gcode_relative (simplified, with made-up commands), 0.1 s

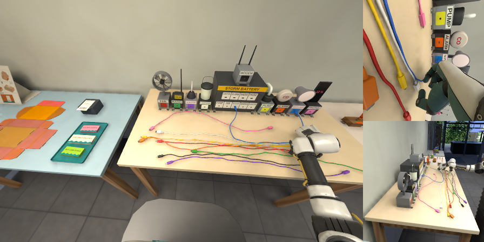R 520 -647 23, 12 -72 -68, 99 16 0, 8, tips 18 30 107, 18 64 108, 7 43 74, -10 40 66, -22 39 60. Base. Camera 94 1 582, 67 6 -74, 8 -100 -1

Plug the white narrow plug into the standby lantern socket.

G91 G1 X0.2 Y0.3 Z-5.6 A0.0 B0.0 C0.0 S8.5
